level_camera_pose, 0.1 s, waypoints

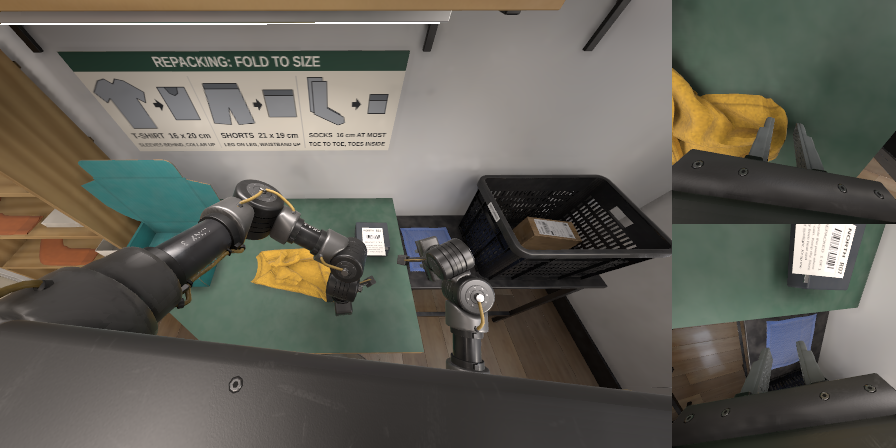R 266 628 319, 9 88 46, -27 -43 86, 35. L 15 741 221, -1 99 10, 10 10 -99, 28. Base. Head 6 54. Camera 769, 0 81 58, 100 0 0
R566657330509588546473457586035 L504685305499599510510510401028 B500500500 E500500

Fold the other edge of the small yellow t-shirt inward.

L505681305499599511510512401028 B500500499 E501500
